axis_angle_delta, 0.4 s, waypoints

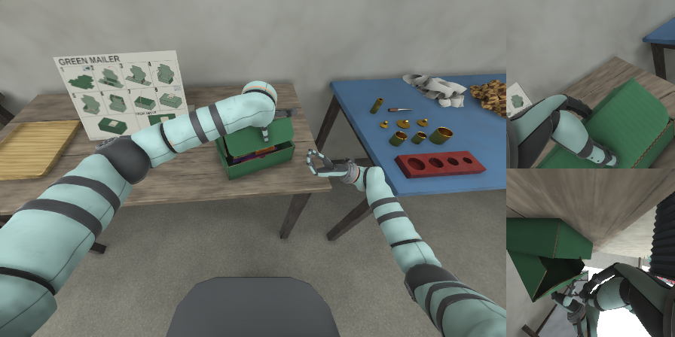R 518 -181 912, 51 59 62, -36 80 -48, 0, tips 10 40 103, 21 40 103, 1 42 106. L 589 -27 937, 7 -18 -98, -96 -27 -2, 71, tips 16 3 105, 17 -80 106, 4 -82 105. Base. Head 0 46. Camera 146 -1 1343, 58 0 -81, 0 -100 0

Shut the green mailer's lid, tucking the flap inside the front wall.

right position: 0.0 0.0 0.0; thumb: -0.1 -0.2 0.1; index: 0.0 0.0 0.0; middle: 0.0 0.0 0.0
left position: -0.5 -0.3 -1.5; rotation: 0.35 -0.94 0.00 11.8; gripper: 5.2; thumb: -0.1 -0.7 0.0; index: 0.0 0.4 0.0; middle: 0.0 0.3 0.0
base: 0.0 0.0 0.0
